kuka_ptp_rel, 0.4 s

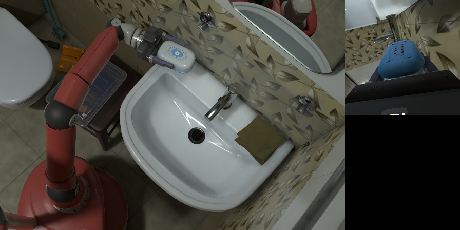R joints 10 25 -22 72 95 -88 95, 443 -413 964, -47 -88 7, 88 -47 -1, 78. Torso joints 176. Camera -131 -268 2046, 32 -11 -94, -4 -99 10

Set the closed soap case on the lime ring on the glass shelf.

PTP_REL {A1 -1.30, A2 -21.44, A3 1.19, A4 14.85, A5 -4.61, A6 15.13, A7 -7.20}
GRIP(71.3)
